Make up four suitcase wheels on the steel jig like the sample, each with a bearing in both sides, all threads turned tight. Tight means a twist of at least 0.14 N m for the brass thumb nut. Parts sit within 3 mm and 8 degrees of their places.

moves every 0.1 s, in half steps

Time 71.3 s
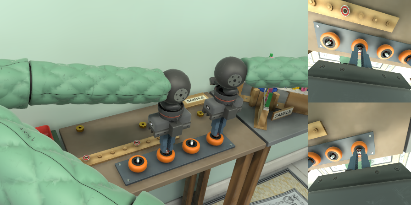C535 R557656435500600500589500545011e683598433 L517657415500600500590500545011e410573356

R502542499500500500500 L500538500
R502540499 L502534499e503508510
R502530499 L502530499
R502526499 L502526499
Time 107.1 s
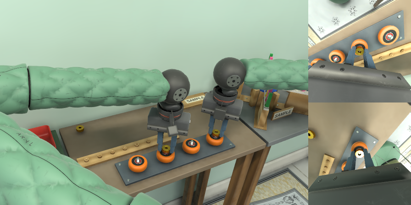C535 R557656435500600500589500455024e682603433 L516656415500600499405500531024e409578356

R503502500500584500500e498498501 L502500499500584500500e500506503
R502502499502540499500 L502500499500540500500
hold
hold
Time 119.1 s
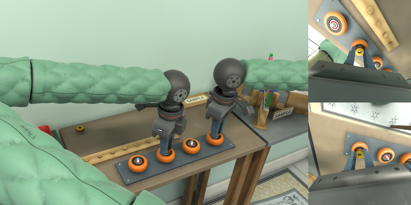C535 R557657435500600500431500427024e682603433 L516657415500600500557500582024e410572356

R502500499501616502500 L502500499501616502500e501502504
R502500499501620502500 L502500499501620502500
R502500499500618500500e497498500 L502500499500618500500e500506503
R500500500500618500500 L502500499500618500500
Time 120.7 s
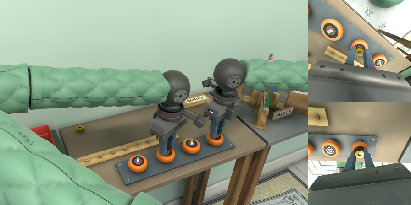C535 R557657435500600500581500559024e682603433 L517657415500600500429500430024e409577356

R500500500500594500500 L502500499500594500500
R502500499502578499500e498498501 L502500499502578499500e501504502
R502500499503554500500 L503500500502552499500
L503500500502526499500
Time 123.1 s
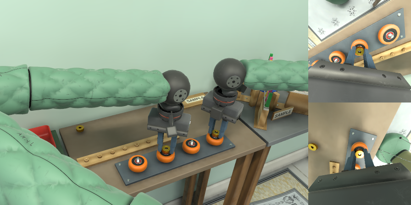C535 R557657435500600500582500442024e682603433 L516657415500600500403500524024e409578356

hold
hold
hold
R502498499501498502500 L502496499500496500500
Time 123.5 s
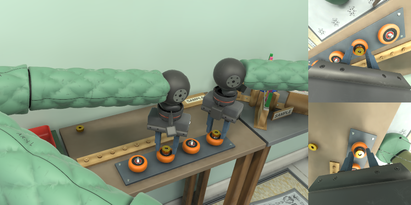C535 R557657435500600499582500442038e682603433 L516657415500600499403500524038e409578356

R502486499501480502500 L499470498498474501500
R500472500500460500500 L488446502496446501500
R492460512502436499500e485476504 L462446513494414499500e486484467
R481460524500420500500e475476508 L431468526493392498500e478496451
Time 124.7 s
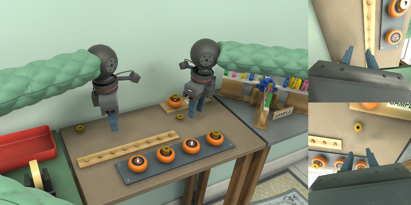C535 R541652455500600499560501580038e665601436 L475648433515599504525500403038e396584327

R464522545503410500500 L406516543505380493500e487518459
R466524544501410502500 L406522543506378495500e490518469
R472526536500412500500 L414530540507382496500e493514479
R480526527500416500500 L423538535509388498500
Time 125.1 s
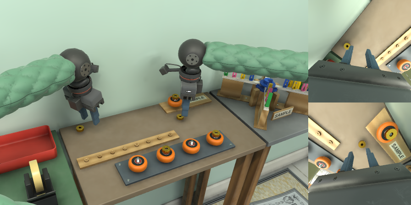C535 R533657463500600499502501600038e657603437 L456653442510598519589500455038e394588319

R487526516501438502500 L444544523507416499500
R495522507501466502500 L470542511503454500500
R501516502 L491528502
L500512500501496502500
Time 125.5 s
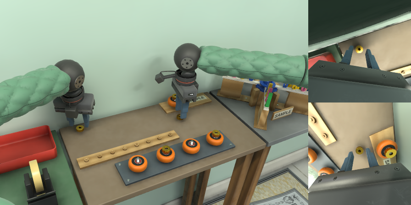C535 R532661466500600500472501596038e654606437 L447661445502597524600500494038e394590319

hold
hold
L502500499500500500500
R500500497500498500500
R500504497 L502504499
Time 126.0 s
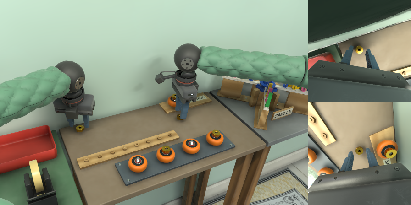C535 R532661466500600500471500596038e654606437 L447661445501597524600500494038e394590319

R502514499 L500512497
R503520497 L500520497
R503520497 L502520499
R502514499 L503514500
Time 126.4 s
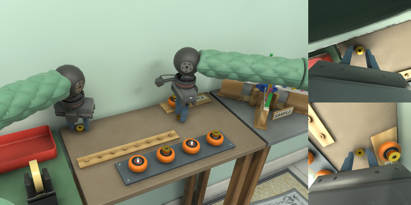C535 R532665466500600499471501596038e654608437 L447664445501597524600500494038e394591319

hold
L503502497
hold
hold
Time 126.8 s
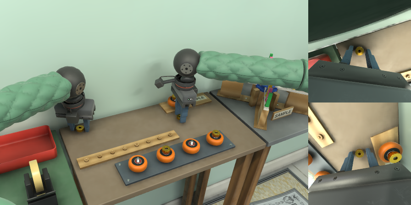C535 R532665466500600500471500596038e654609437 L448665445501597524600500494038e394591319

hold
R502500499500500500472 L502500499500500500472
hold
hold
hold
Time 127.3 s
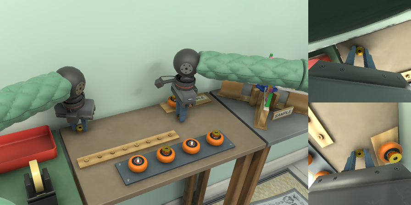C535 R532665466500600499471501596024e654609437 L448665445501597524600500494024e394591320

R503498497501498502500 L502496499500498500500
R502482496501482502500e496486501 L502472496500490500500
R502464493500460500500 L508442491500478500500
R503448479500432500500 L528426474500462500500
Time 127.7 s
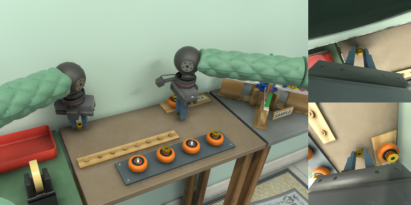C535 R532662465500600500458500591024e655606437 L448660444500597524600500502024e393590319

R507448461500414500500 L551434458500452500500e504480505
R510452446500404500500 L568448444501446502500e505480509
R509462436500402500500 L576460438500446500500e506478513
R508472428500402500500 L580476434500444500500
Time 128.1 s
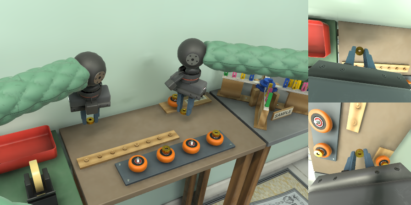C535 R533652456500600500412500548024e658601437 L460648434491597523593500537024e394586319

R509478426500402500500e507490499 L582486433500444500500
R510482424500402500500e507490499 L583492431500444500500
R511488426500402500500e504496499 L582494430499446498500
R510492424500402500500e507502499 L583498431499446498500
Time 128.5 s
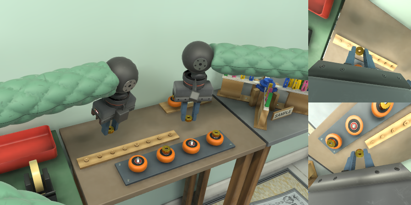C535 R535648440500600501402500479024e660599437 L477646421483597518571500570024e396582325

R511496426499402498500e503508500 L583500431499446498500
R509500433499402498500e503506500 L582502433500444500500
R510518443498406501500e500516500 L574514436500446500500
R505530462498430501500e500520500 L551532455499460498500
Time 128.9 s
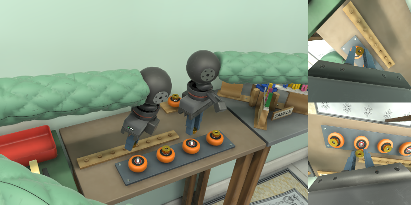C535 R537649427500600500438500422024e662601437 L493647407477597510540500592024e400576336

R503524485500464500500e498514501 L525536480499480498500
R501520494500486500500 L506534492499492498500
L503512497
hold
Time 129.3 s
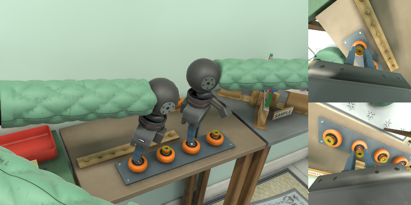C535 R536653425500600500452500412024e662603437 L496653405477597507531500595024e401577340

hold
R503504500 L503504500
R503508500 L501508502
R503514497 L503514500
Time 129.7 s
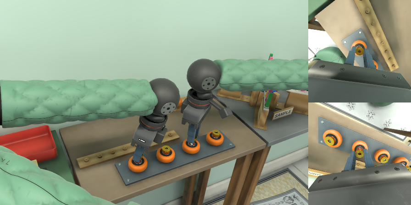C535 R537653425500600500452500412024e662603437 L496653405477597507531500595024e401577340

R503516497 L502516499
R502512499
L502504499
R502504499
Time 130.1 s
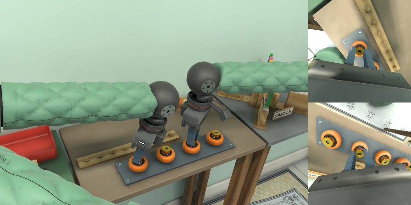C535 R537655425500600500452500412024e662604437 L496655405477597507531500595024e402578340

hold
L502500499
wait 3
L502500499500500500510
L502500499500500500509
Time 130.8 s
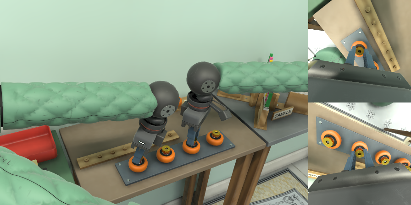C535 R537655425500600500452500412024e662604437 L496655405477597507531500595024e401578340

hold
hold
hold
L502502499498500491500
L502502499492500478500
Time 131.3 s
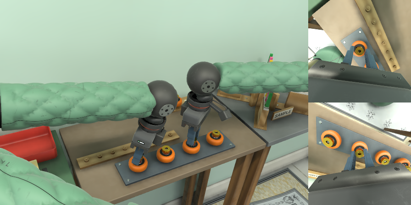C535 R537655425500600500452499412024e662604437 L496655405481598506531500595033e401579340

L500500497490500469500
L502498499490500469500
L503498497492500478500
L504500499497500490500
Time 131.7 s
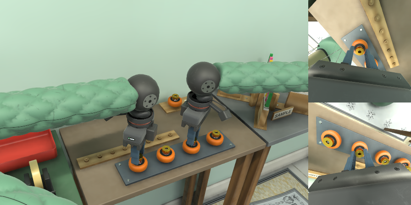C535 R537655425500600500452500412024e662604437 L496655405500600500531500595033e397584331

hold
hold
L502500499500500500477
hold
hold
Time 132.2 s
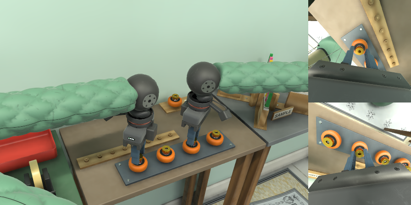C535 R537655425500600500452500412024e662604437 L496655405500600500531500595032e397584330

hold
hold
L502502499
L500504497
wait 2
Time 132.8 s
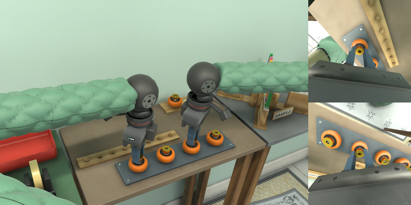C535 R537655425500600500452500412024e662604437 L496655405500600500531500595024e397584330

R502504499500544500500 L502504499500544500500e503494503
R502504499500590500500 L502504499498590501500
R502504499500614500500 L502504499498614501500
R502504499500616500500e497502500 L502504499500616500500e500504503
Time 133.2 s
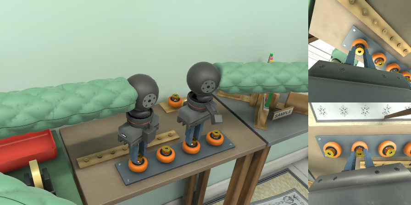C535 R537655425500600500416500445024e662605437 L496655405500600500572500569024e397584330

R502504499500616500500 L502504499500616500500
R502504499500614500500 L500504497501614502500
R503504500500616500500e497502500 L500504497501616502500e501502502
R503504500500614500500 L500504497500614500500
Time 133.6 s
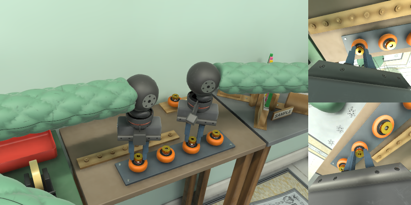C535 R537655425499600500403500523024e662605437 L496655405500600500600500496024e397585330

R503504500502616499500 L502504499500616500500
R502504499502616499500 L502504499500616500500e500502503
R502504499500616500500 L502504499501616502500
R502504499500614500500e498502501 L502504499501614502500e501498504
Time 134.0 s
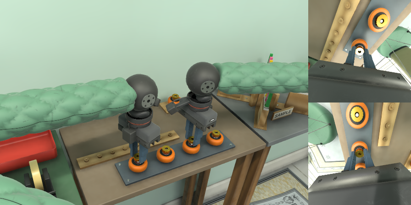C535 R537655425500600500449500586024e662605437 L496655405501600500566499425024e397585330

R503504500500614500500 L502504499501614502500
R503504500500616500500 L500502500501614502500e498500501
R503504500501616502500 L500502500501614502500
R503502500502616499500 L500502500501616502500e498500501
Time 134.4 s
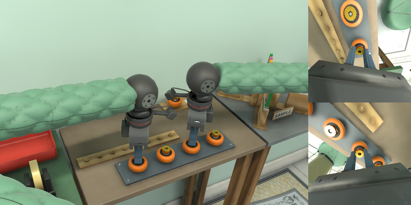C535 R537655425500600499526501596024e662606437 L496655405501600500492500400024e397585330

R503502500502616499500 L502502499501616502500
R503502500502616499500e497498497 L502502499500616500500e503498503
R503502500503614500500 L502502499500614500500
R503502500502614499500 L500502500500614500500
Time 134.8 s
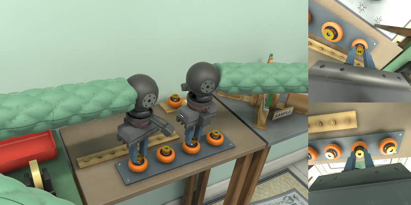C535 R537655425500600500588500547024e662606437 L496655405500600499422500438024e397585330

R503502500500614500500e497502500 L502502499502614499500e500502500
R504502499500616500500 L502502499502614499500
R504502499502614499500 L502502499503612500500
R503502497502614499500 L502502499501614502500e500502503
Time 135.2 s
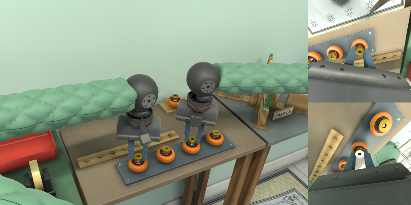C535 R537655425500600500595500469024e662607437 L496655405500600500401500513024e397586330

R503502497500610500500 L502502499500610500500
R503502497500576500500e500502500 L502502499500576500500
R502502499500536500500 L502502499500536500500
hold
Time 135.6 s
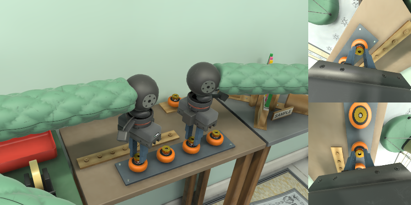C535 R537655425500600500565500424024e662607437 L496655405500600500422500563024e397586330

hold
R503502500500500500510 L502502499500500500510
R503502500500500500509 L502502499500500500509
hold
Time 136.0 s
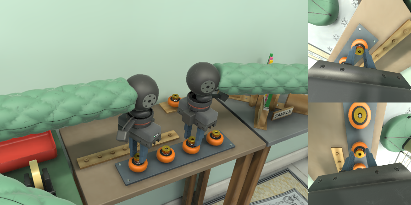C535 R537656425500600500564500423034e662607437 L496655405500600499423500563029e397586330

hold
R502500496500496500500 L502500499500496500500
R502500496500462500500 L502500499500462500500
R502500499500418500500 L502500499501418502500e501496502
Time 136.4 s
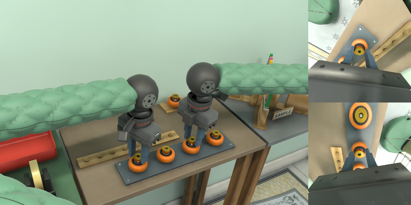C535 R537656425500600500571500430033e662607437 L496655405500600499417501556033e397586330

R502500499500390500500e496494501 L502500499501392502500
R502500499500384500500 L502500499500384500500e500500500
R502500499500384500500 L502500499500384500500
R502500499500382500500 L503500497500382500500e498496501
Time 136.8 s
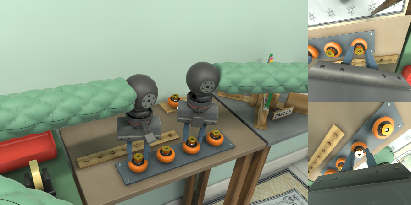C535 R537655425501600500600499502033e662605437 L496655405500600500402500479033e397586330

R502504499500384500500 L503502497500384500500
R502500499501384502500 L502500499500384500500e500498500
R502502499500382500500 L502500499501382502500
R502500499500382500500 L502500499501382502500e503494503
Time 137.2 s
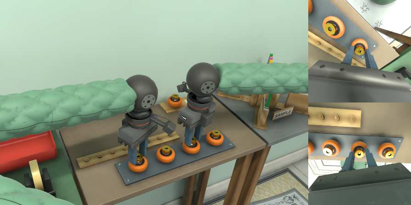C535 R537656425500600500566500575033e662606437 L496655405500600500449500414033e397586330

R502500499500384500500 L502500499500382500500
R503500497500382500500e500498500 L502500499500382500500
R502500499500380500500 L502502499500380500500
R502500499500382500500 L502500499500384500500
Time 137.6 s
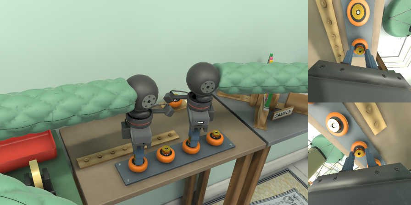C535 R537655425500600500488500599033e662605437 L496655405500600500530500404033e397585330

R502504499500384500500e497500500 L502502499500384500500e501500502
R502500499500382500500 L502500499500382500500
R502500499500382500500 L503500497500382500500
R502500499500384500500e499498498 L502500499500382500500e503494503
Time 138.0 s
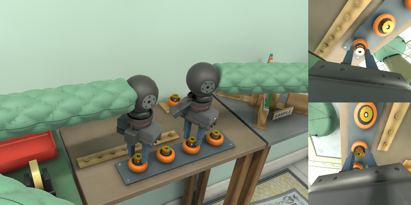C535 R537656425500600500419500559033e662605437 L496655405500600500590500457033e397585330

R502502499501384502500 L502500499500382500500
R503500497501384502500 L502500499500384500500
R502500496500384500500e497498500 L503500497500384500500e500500503
R502500499500382500500 L502500499500382500500
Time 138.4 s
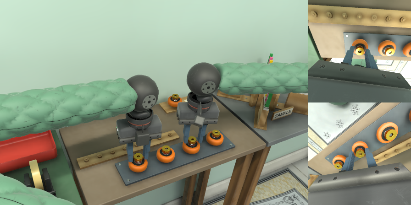C535 R537656425500600500402500480033e662605437 L496655405500600500592500538033e397585330

R500500500500382500500 L502500499500384500500e504492505
R502502499500380500500 L502502499500382500500
R502500499500382500500e496496501 L502500499500382500500
R503500497500410500500 L500500497500410500500e501500502
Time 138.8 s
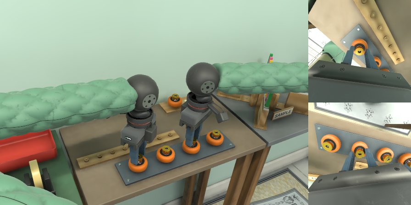C535 R537656425500600500449500414033e662604437 L496655405500600500534500594033e397585330

R502500499500458500500 L502500499500456500500
hold
hold
R502500499500500500477 L500500497501502502477
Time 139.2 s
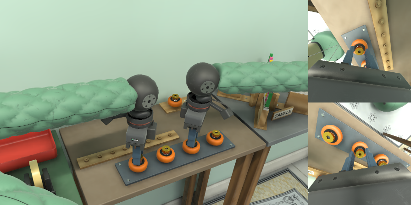C535 R537656425500600500466500406033e662603437 L496655405500600500515500599033e397584330

hold
L503500497500500500500
hold
hold
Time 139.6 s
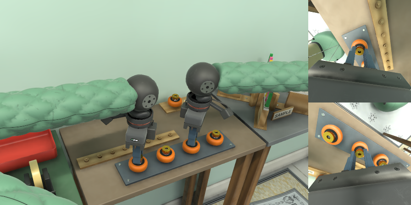C535 R537656425500600500466500406024e662603437 L496655405500600500516500599024e397584330

R503500497501528502500 L502500499500530500500
R503500497501574502500 L502502499500574500500
R502500499500606500500 L503502497500606500500e498502501
R502500499500616500500 L503502497500616500500
